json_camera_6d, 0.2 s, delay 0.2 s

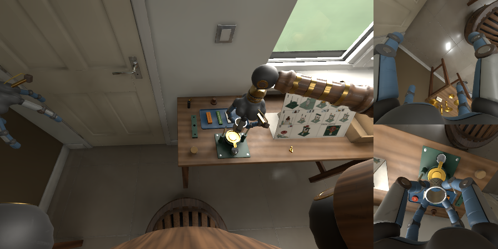R 261 -7 781, 0 54 84, -89 -39 25, 50, tips 0 -34 178, 35 0 178, 0 35 178, -35 0 179. L -631 -18 649, 0 54 84, 100 -4 3, 195, tips 0 110 179, 110 0 179, 0 -110 179, -110 0 179. Base. Camera 854, 0 -54 -84
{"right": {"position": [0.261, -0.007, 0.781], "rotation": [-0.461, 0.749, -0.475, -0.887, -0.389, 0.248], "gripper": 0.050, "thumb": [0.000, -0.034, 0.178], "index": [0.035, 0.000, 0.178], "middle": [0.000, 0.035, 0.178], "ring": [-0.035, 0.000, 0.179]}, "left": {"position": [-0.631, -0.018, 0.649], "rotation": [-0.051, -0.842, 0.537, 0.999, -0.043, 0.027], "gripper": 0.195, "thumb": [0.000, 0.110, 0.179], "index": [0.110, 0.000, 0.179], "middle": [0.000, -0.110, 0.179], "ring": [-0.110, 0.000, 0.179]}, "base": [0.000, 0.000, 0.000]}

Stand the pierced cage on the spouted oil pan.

{"right": {"position": [0.256, 0.024, 0.830], "rotation": [-0.462, 0.750, -0.473, -0.887, -0.395, 0.239], "gripper": 0.035, "thumb": [0.000, -0.022, 0.173], "index": [0.018, 0.000, 0.171], "middle": [0.000, 0.018, 0.171], "ring": [-0.019, 0.000, 0.171]}, "left": {"position": [-0.631, -0.018, 0.649], "rotation": [-0.051, -0.843, 0.536, 0.999, -0.043, 0.028], "gripper": 0.195, "thumb": [0.000, 0.110, 0.179], "index": [0.110, 0.000, 0.179], "middle": [0.000, -0.110, 0.179], "ring": [-0.110, 0.000, 0.179]}, "base": [0.000, 0.000, 0.000]}
